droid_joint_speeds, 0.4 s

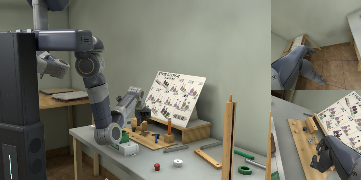R joints 73 16 -67 106 22 -71 -11, 483 -249 101, 8 -1 -100, 98 18 7, 11, tips 17 29 106, 18 65 108, 6 43 74, -10 41 65, -21 39 59. L joints 3 80 61 78 -37 -102 -63, 543 458 328, 0 0 -100, -100 0 0, 96, tips 15 12 123, 21 -106 124, 4 -106 125, -13 -107 122, -28 -104 102. Torso joints 641. Base. Camera -936 -930 564, 88 44 -17, 45 -89 0

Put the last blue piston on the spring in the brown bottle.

[0.01, 0.16, 0.21, -0.38, -0.09, 0.12, 0.34, 0.89, 0.000, 0.000, 0.000, 0.000, 0.000, 0.000, 0.000, 0.000, 0.000, 0.000, 0.000, 0.000, 0.000, 0.000, 0.000, 0.00, 0.00, 0.00, 0.00, 0.00, 0.00, 0.00, 0.00, 0.000, 0.000, 0.000, 0.000, 0.000, 0.000, 0.000, 0.000, 0.000, 0.000, 0.000, 0.000, 0.000, 0.000, 0.000, -0.001, 0.000, 0.000, 0.000]
